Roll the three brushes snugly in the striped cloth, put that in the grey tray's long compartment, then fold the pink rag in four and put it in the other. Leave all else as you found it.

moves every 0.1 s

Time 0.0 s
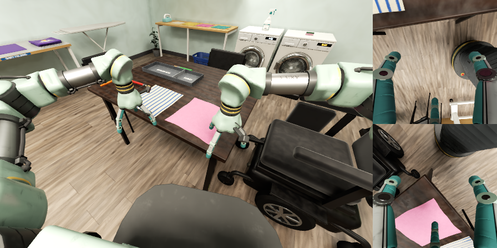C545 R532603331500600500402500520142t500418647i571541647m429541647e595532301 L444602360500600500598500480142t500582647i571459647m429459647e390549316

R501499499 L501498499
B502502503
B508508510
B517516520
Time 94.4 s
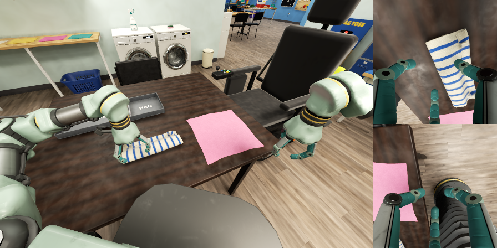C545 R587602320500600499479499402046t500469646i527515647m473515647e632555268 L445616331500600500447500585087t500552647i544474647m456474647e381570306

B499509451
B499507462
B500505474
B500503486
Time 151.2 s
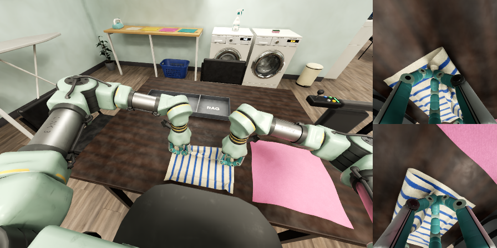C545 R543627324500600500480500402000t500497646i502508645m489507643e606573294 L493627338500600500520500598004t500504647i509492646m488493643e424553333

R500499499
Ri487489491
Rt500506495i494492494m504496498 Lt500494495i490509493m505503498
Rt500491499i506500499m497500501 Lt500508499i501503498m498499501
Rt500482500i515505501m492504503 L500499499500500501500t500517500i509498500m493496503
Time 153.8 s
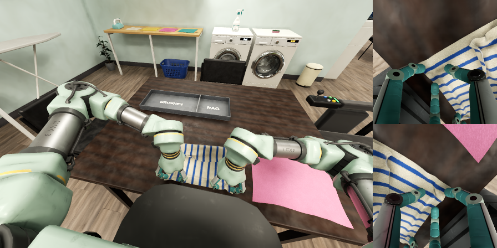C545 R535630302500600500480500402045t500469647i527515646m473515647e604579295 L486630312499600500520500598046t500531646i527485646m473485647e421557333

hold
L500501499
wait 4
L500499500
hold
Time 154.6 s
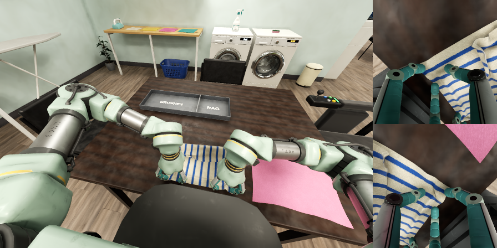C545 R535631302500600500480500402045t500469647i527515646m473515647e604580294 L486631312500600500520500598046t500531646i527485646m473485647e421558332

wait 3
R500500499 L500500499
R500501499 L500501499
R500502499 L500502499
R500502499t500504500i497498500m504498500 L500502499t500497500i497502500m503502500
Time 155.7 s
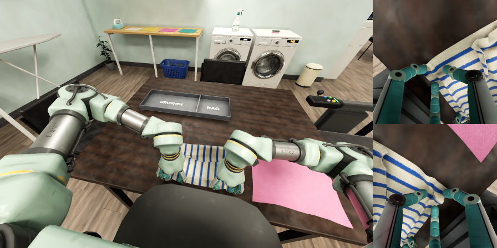C545 R535632302500600500480500402036t500475647i522513646m476513647e604580294 L487632312501600500520500598038t500526646i523487646m475486647e421559333

Rt500505500i496498500m501500500 Lt500496500i497502501m505502500
Rt500505500i496498500 Lt500496500i497501501m505503500
Rt500506500i496498500 Lt500496500i496502500m501500499
R501501499t500506500i496498500 Lt500496500i496502500m501500499
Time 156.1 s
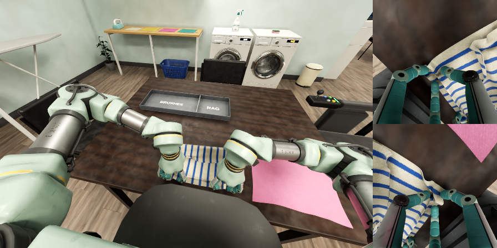C545 R535632303499600500480500402028t500481647i518511646m476514647e604580294 L487632312501600500520500598031t500521646i519489646m476487647e421559333

Rt500506500i496498500 Lt500496500i496502500
Rt500506500i496498500 Lt500496500i496502500m501500500
Rt500506500i496498500 L500501499t500496500m500499500
Rt500506500i496497500m501500500 Lt500496500i497502500
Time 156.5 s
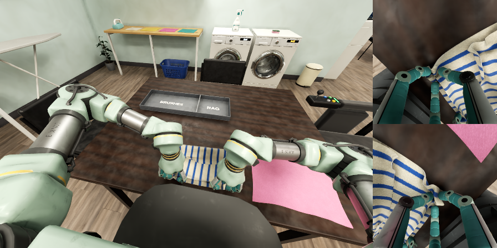C545 R535631302500600500480500402020t500489647i513508646m476514647e604580294 L487632312501600500520500598025t500516646i515492646m475486647e421559333

Rt500506500i496497500 Lt500496500i497502500
Rt500506500i496497500 Lt500496500
R500502499t500506500i496497500 Lt500496500i497502500
R500502499500499500500t500501499i495497500 Lt500496500
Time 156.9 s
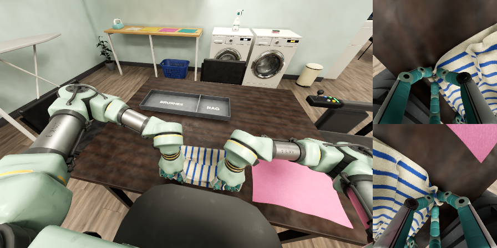C545 R535631303500600500480500402014t500494648i510507647m476514647e604580294 L487632312501600500520500598019t500511646i511493646m475486646e421559333

R500502498t500505497i495496497m504497498 L499502499t500496500i497502500
Rt500511494i489492493m511493496 Lt500496500i497502500
R500501499500500500500t500516492i483490489m516491493 L499501499t500496500
Rt500516491i482488488m514492493 Lt500501500i497502500
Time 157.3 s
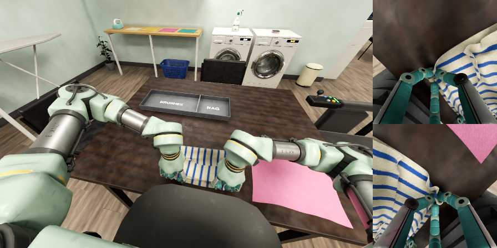C545 R535631303500600500481500402006t500496647i509508647m486508643e604580294 L487632313501600500520500598016t500508647i509494646m476485646e421558333

R500501499m508495496 Lt500497498i497503498m504503499
Rm505497498 Lt500492495i490506494m510506496
R500502498 Lt500487493i485509490m516509493
L500501498t500486493i484510490m514508494
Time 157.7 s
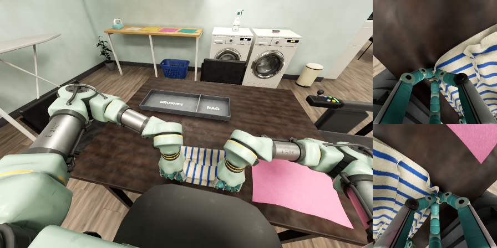C545 R535631302500600500481500402003t500496647i509508647m489506642e604580294 L486632313500600500520500598008t500507646i508494646m484491643e421559333

hold
L500501498m504502499
R500501499 Lt500487493
Li484512490
L500502498m502501499
R500502498
Lt500486493
hold
Li483512490
L499502498
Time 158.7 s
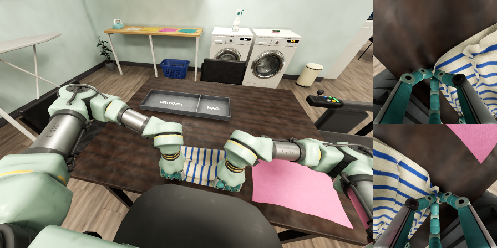C545 R535631302500600500481500402003t500496647i509508647m489506642e604580294 L487632313500600500520500598002t500505647i508492646m491495641e421559333

Li483513489m503502499
hold
R499497499 L500496499t500486492
R499487501 L500486500
R499476504 L501474503i482513489
R499465507 L503463507
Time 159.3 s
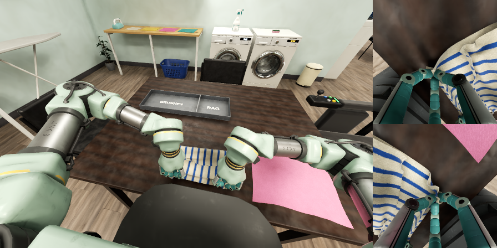C545 R535627303500600500481500402003t500496647i509508647m489506642e604578295 L487627313500600500520500598002t500505647i508492647m492495641e421556332

R501463513 L505460514
R502465520 L506463522t500486492
R505470528 L507468531
R506474533 L508473536m503502498
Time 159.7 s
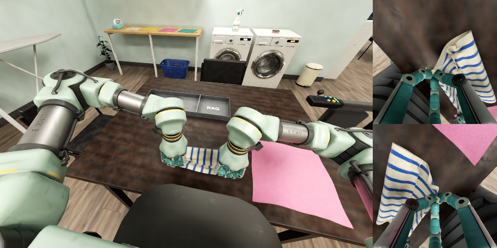C545 R536617310500600500481500402003t500496647i509508647m489506642e604570297 L489616320500600500520500598001t500505646i507492647m491495641e420548332

R507477536 L508478540500500501500
R508481537 L509483541
R508485538 L509489543
R509491540 L509496544
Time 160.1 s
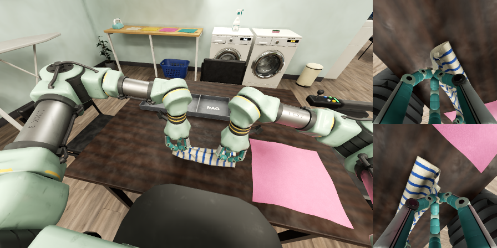C545 R538611322500600500481500402003t500496647i509508647m489506642e604563298 L491611334499600499520501598001t500505646i507492647m492495641e422543332

R509497541 L509502544
R509501541 L509507544
R509505540 L509512542
R509509539 L508518540
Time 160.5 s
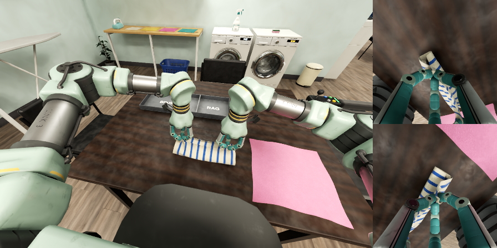C545 R541612335500600500481499402003t500496647i509508647m489506642e602560299 L494614348499600499520501598001t500505646i507492647m492495641e426544333

R508513538 L507520535
R508517536 L506519528
R507518532 L504514520
R506517525
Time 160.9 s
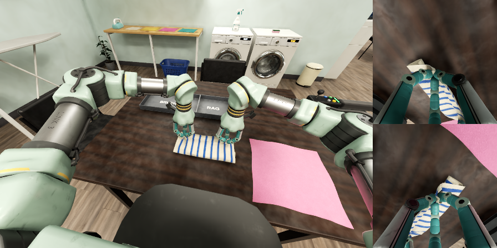C545 R544618347500600499481499402003t500496647i509508647m489506642e598562301 L496620357499600499520501598001t500505646i507492647m492495641e431548334

R504512517
R502506509
hold
hold
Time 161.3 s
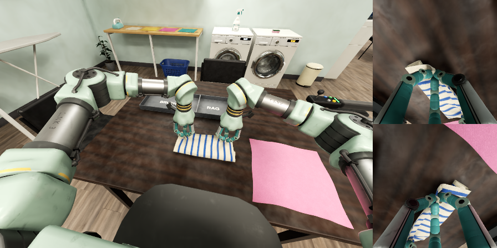C545 R544620350500600500481500402003t500496647i509508647m489506642e596563302 L496620358499600500520500598001t500505646i507492647m492495641e431548334

hold
R501504504 L501504504
R502509509 L503509509
R503515513 L504514513
R503517514e489513504 L504516514500500499500
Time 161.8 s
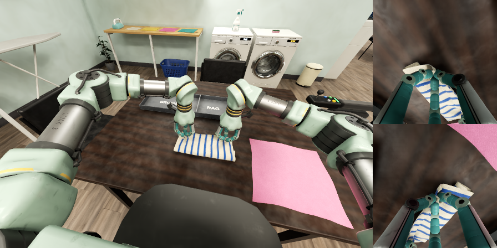C545 R545623353500600500481500402003t500496647i509508647m489506642e595564303 L497623360499600500520500598001t500505646i507492647m492495641e433550335

R503518512e490514503 L503517512
R502516510e490514503 L502516510
R501510506 L501511506
hold
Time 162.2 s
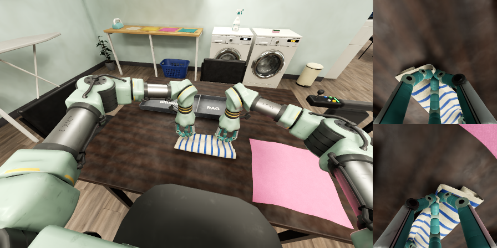C545 R545628356500600500481500402003t500496647i509508647m489506642e592568303 L498628364500600499520501598001t500505646i507492647m492495641e435554335

hold
hold
hold
hold
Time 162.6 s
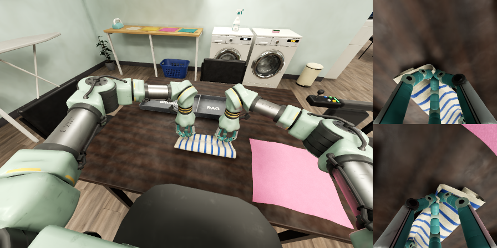C545 R545629357500600500481500402003t500496647i509508647m489506642e592569304 L498629364500600500520500598001t500505646i507492647m492495641e435554335

hold
hold
hold
hold
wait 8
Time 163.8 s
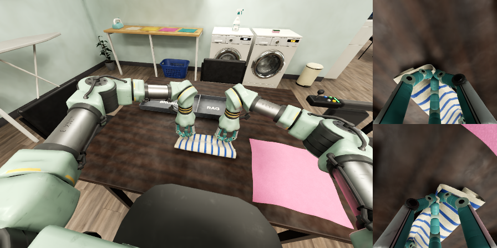C545 R546629357500600500481500402003t500496647i509508647m489506642e592569304 L498629364500600500520500598001t500505646i507492647m492495641e435554335

hold
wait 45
Ri483487489
Rt500507495i489491493m501499500 Lt500493495i490510492m499500500
Rt500492499i501498498m495503503 Lt500507499i502503497m493497503
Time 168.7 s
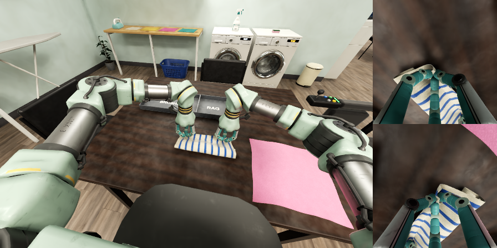C545 R546629357500600500481500402003t500496647i509508647m489506642e592569304 L498629364500600500520500598002t500505646i507492647m491495641e435554335

Rt500483500i509503500m491505505 Lt500517500i511497499m489494505
Rt500482500i511505500m491505504 Lt500518501i513496500
Rm495503502 Lt500512501
Rt500496500i504502500 Lt500504500i505498501
